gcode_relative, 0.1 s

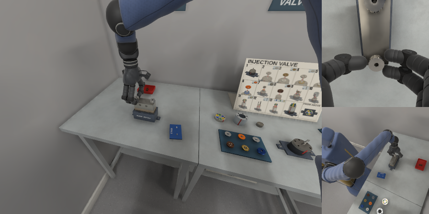R 624 156 115, -1 0 -100, -95 30 0, 26, tips 0 -25 158, 15 23 160, -15 23 159. Base. Head 3 40. Camera 140 3 478, 76 4 -65, 5 -100 0

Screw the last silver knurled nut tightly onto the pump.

G91 G1 X0.8 Y0.8 Z0.0 A-0.1 B0.0 C10.6 S25.6
